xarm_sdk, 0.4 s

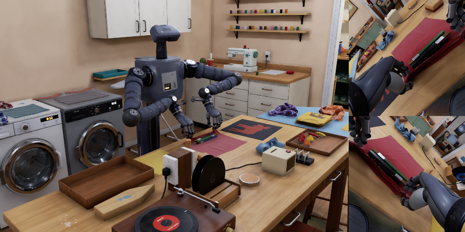R 354 -84 45, -2 0 -100, 98 17 -2, 24, tips 15 27 124, 21 66 125, 4 67 125, -13 67 122, -27 69 109. L 360 131 45, -2 0 -100, -98 17 2, 24, tips 15 -27 124, 21 -66 125, 4 -66 125, -13 -67 121, -28 -68 110. Base. Camera 1618 -1371 734, -70 65 -30, 69 73 -2
right.set_servo_cartesian([354.1, -83.8, 45.1, -179.1, -0.3, 100.0])
right.set_gripper_position(214)
right.move_thumb(15.2, 27.4, 124.2)
right.move_index(20.9, 66.2, 125.2)
right.move_middle(4.1, 66.8, 125.1)
right.move_ring(-12.7, 66.9, 121.7)
right.move_little(-27.4, 69.0, 108.9)
left.set_servo_cartesian([359.9, 130.6, 45.5, 179.0, -0.2, -100.0])
left.set_gripper_position(213)
left.move_thumb(15.2, -27.1, 124.4)
left.move_index(21.0, -66.1, 125.3)
left.move_middle(4.3, -66.4, 125.4)
left.move_ring(-12.8, -66.6, 121.2)
left.move_little(-27.5, -68.4, 109.5)
base.move(0.0, 0.0, 0.0)

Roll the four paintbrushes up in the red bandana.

right.set_servo_cartesian([352.0, -81.2, 45.0, -179.1, -0.3, 99.7])
right.move_thumb(15.2, 27.4, 124.1)
right.move_index(20.8, 66.6, 125.2)
right.move_middle(4.3, 67.0, 125.3)
right.move_ring(-12.7, 66.9, 121.4)
right.move_little(-27.3, 69.1, 108.9)
left.set_servo_cartesian([366.9, 144.5, 48.1, 179.0, -0.1, -100.7])
left.move_thumb(14.9, -26.4, 124.4)
left.move_index(21.2, -66.9, 126.0)
left.move_middle(4.3, -66.7, 125.6)
left.move_ring(-12.8, -66.7, 121.2)
left.move_little(-27.5, -68.6, 109.5)
